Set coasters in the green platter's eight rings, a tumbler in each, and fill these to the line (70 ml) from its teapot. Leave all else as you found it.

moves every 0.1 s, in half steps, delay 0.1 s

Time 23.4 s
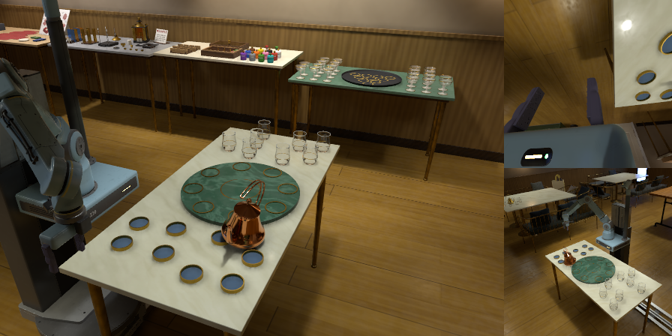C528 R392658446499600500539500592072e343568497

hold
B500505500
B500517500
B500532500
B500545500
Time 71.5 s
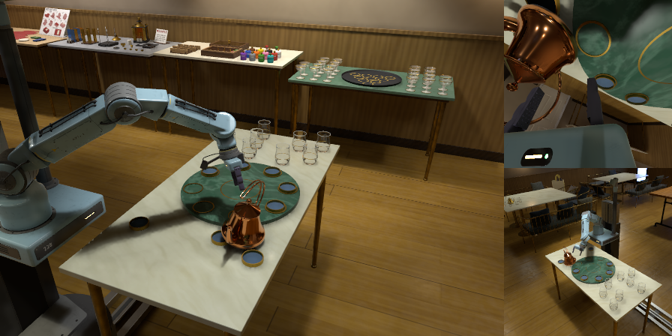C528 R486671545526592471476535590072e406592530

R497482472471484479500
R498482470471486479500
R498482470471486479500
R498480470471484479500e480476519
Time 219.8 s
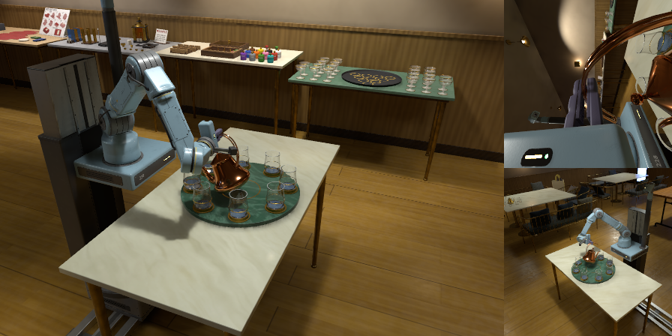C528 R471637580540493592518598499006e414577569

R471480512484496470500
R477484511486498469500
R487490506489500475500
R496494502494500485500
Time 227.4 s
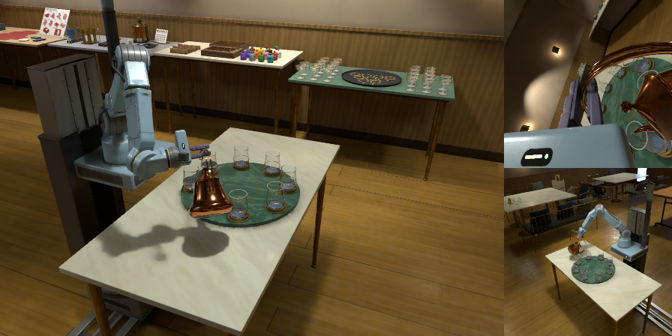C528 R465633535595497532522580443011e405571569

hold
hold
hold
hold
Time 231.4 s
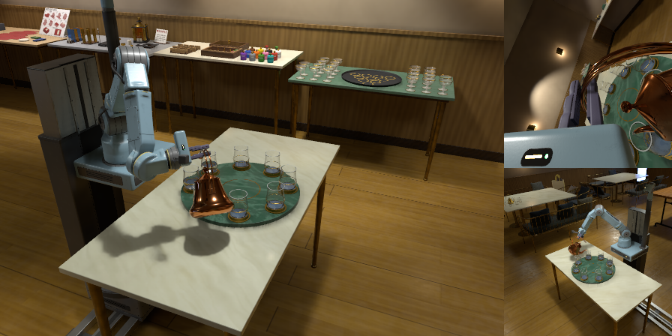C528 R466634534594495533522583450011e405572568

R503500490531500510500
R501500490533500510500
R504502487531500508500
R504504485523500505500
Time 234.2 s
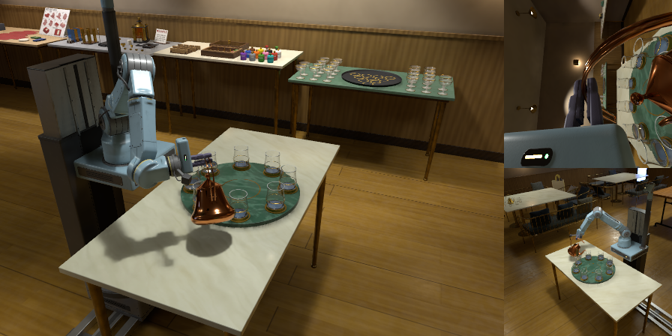C528 R467636529595494530512598484006e409577565

R496488515488498497500
R491480527475496495500
R489478528475498495500
R494486519483500494500
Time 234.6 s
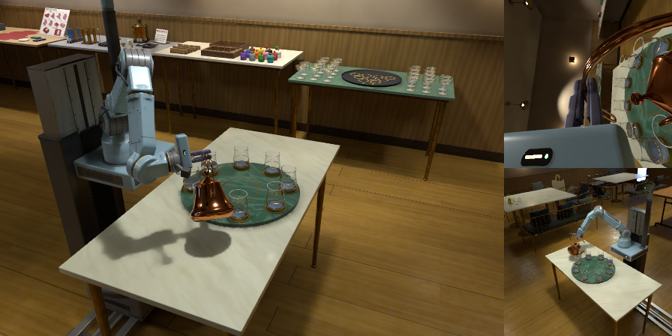C528 R466634533595495532514595474006e408575567

R497492512487500496500
hold
R503504488508498503500
R508512471521500506500
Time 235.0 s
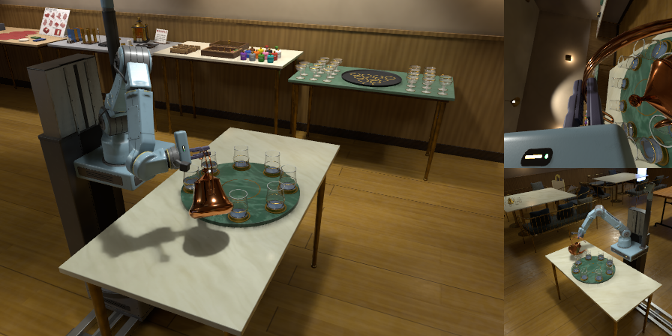C528 R466633534594496532515594469006e407572569

R508514471521500506500
R506506481515500504500
hold
R502496498
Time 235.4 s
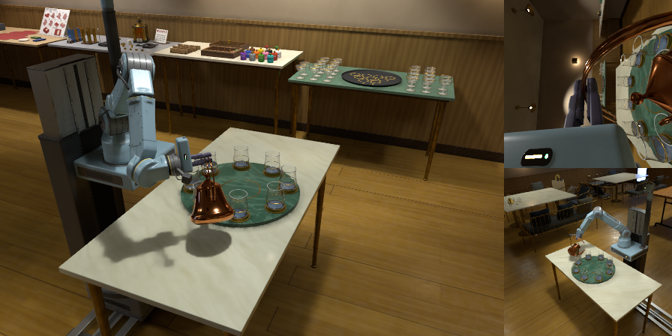C528 R467636529595495532511598484006e409577566

hold
R498496500500500498500
hold
hold
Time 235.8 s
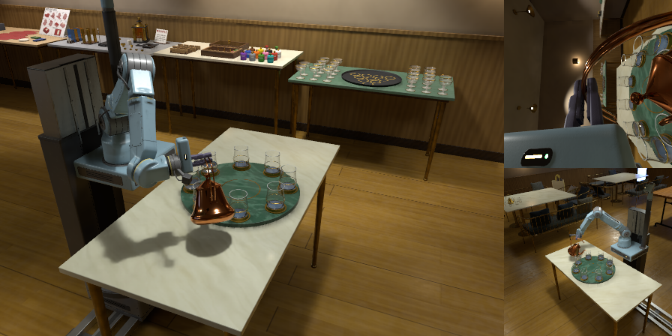C528 R467636529595495532511598485005e409577565

hold
hold
hold
hold
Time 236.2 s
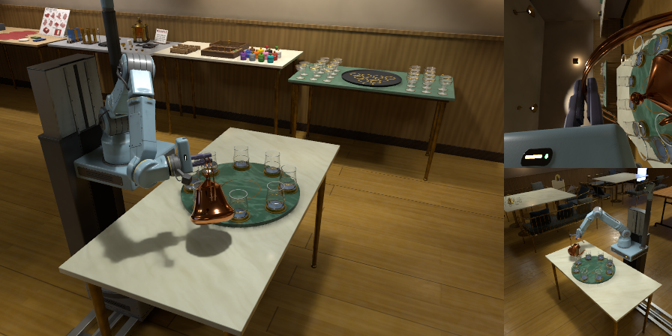C528 R467636529595495532511598485005e409577565

hold
hold
hold
hold
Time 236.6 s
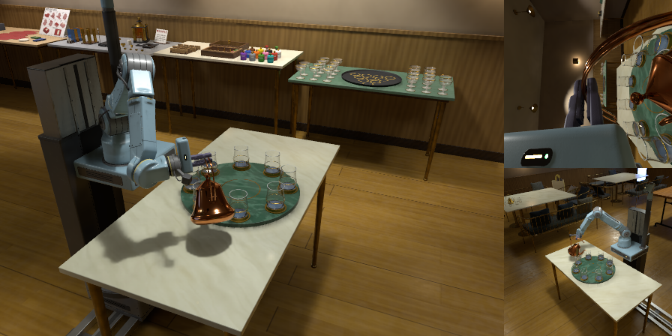C528 R467636529595495532511598484005e409577565

hold
hold
hold
hold
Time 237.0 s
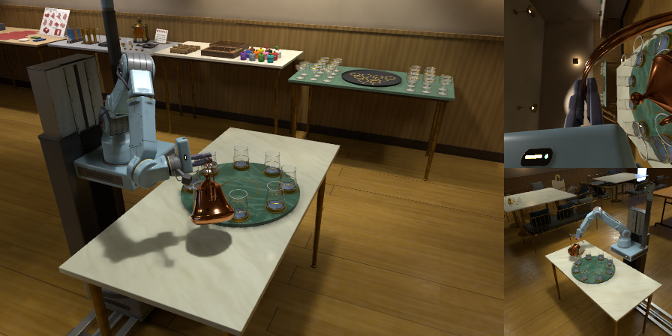C528 R467636529595495532511598484005e409577565

hold
hold
hold
hold
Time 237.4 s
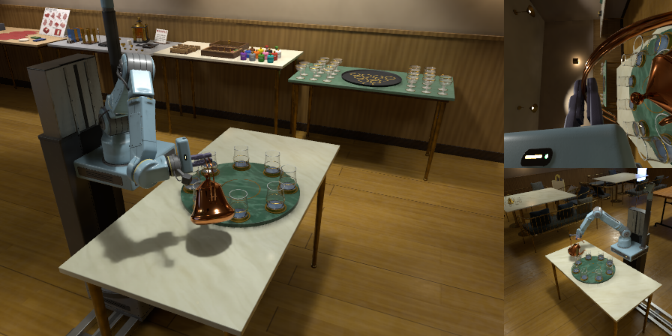C528 R467636529595495532511598484005e409577565

hold
hold
hold
R512486497
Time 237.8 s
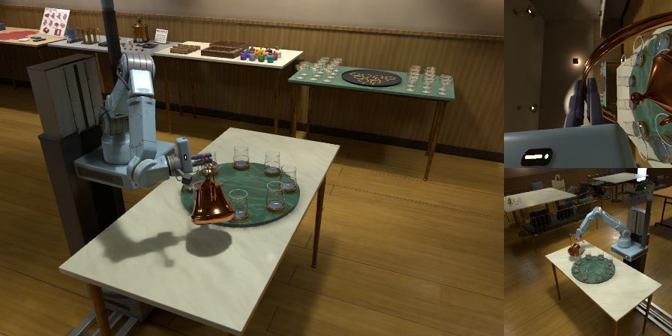C528 R467636529595495532511598484005e409577565

R523478489498496500500
R542480481498492500500
R557486471498492498500
R570488463498490498500
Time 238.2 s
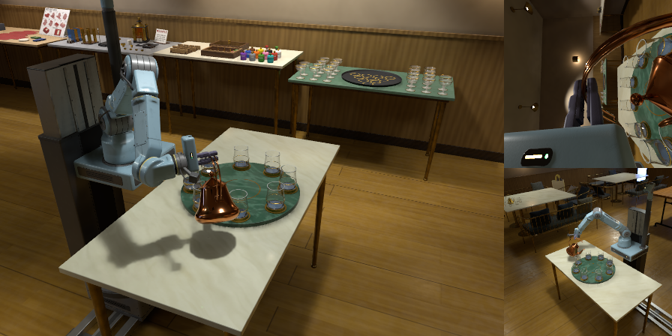C528 R474633526593496536510598485006e412578566

R574486459498488498500
R578492466498490498500
R582502476498492498500
R575510489500494498500
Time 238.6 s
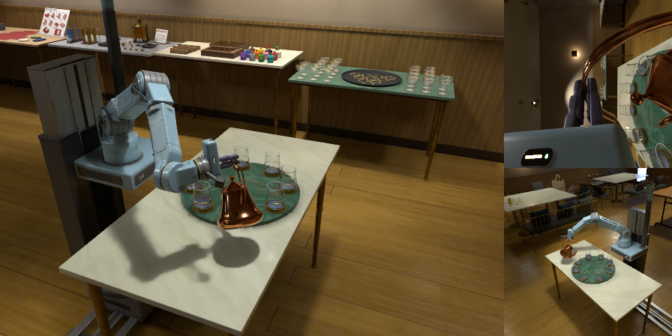C528 R490632518590496544511598485006e420590562

R566514498500494498500
R551512502
R533506504498498496500
R508494513487500494500
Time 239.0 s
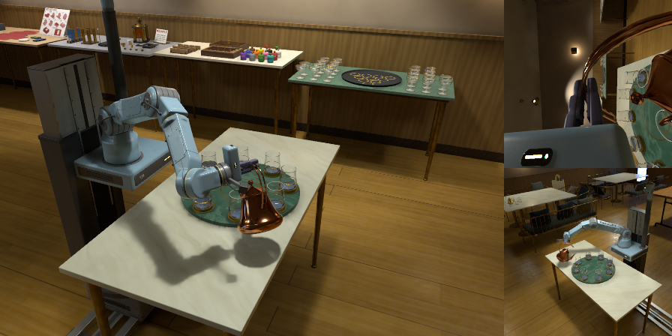C528 R503636517588496547512598486005e427602560

R493484523476500489500
R485476528470500486500
R485482526468500484500
R490488517468500482500
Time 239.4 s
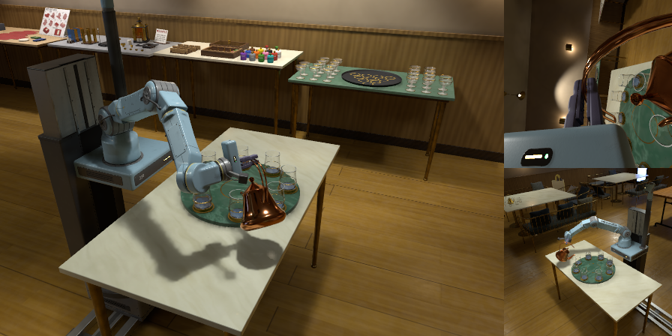C528 R502634522588497548520594471006e427598562

R495492511468500482500
R497496506472498485500
R497494504478498489500
R496494502483500492500
